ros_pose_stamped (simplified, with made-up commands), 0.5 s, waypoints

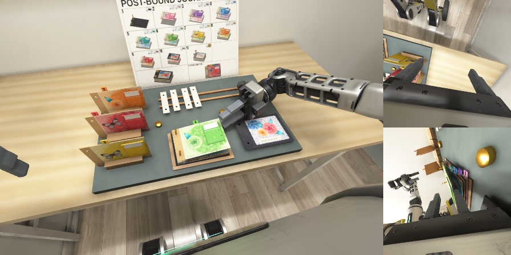R 383 -193 860, -28 93 -25, -1 -26 -97, 33. L 280 270 1000, 0 0 -100, 0 100 0, 110. Base. Head -15 54. Camera 110 -19 1251, 56 -15 -81, -26 -96 0
right_pose: {position: {x: 0.3830, y: -0.1930, z: 0.8596}, orientation: {x: -0.785, y: -0.084, z: 0.114, w: 0.603}}
right_gripper: {position: 0.0335}
left_pose: {position: {x: 0.2803, y: 0.2697, z: 0.9998}, orientation: {x: 0.001, y: 1.000, z: 0.001, w: 0.000}}
left_gripper: {position: 0.1100}
base: {forward: 0.0000, left: 0.0000, turn_left: 0.000}
head: {pan: -0.268, tilt: 0.947}

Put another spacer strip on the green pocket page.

right_pose: {position: {x: 0.4565, y: -0.1888, z: 0.8760}, orientation: {x: -0.940, y: -0.031, z: 0.064, w: 0.334}}
right_gripper: {position: 0.0282}
left_pose: {position: {x: 0.2802, y: 0.2698, z: 0.9998}, orientation: {x: 0.001, y: 1.000, z: 0.000, w: 0.000}}
base: {forward: 0.0000, left: 0.0001, turn_left: 0.000}
head: {pan: -0.265, tilt: 0.947}
